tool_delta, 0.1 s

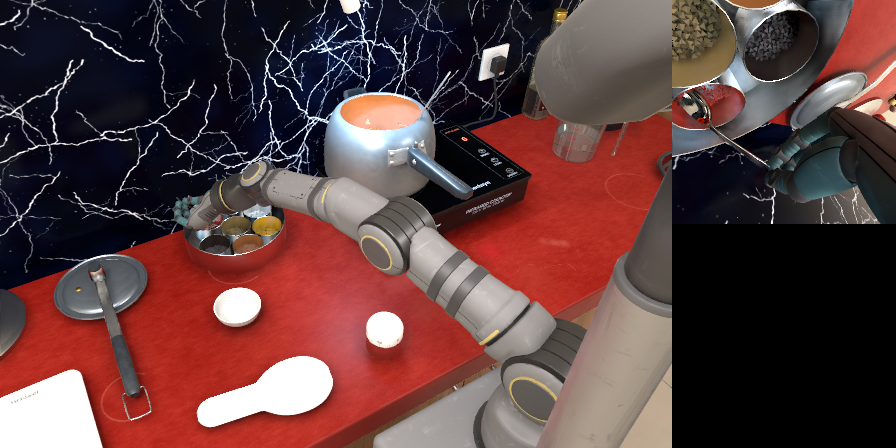R -299 705 887, -65 18 74, -52 60 -61, 0, tips 13 35 104, 18 45 105, 3 45 105. Camera 810, 0 65 76, 100 0 0

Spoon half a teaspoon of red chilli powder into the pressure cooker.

R501525499501500476501t503511496i498493497m500496498
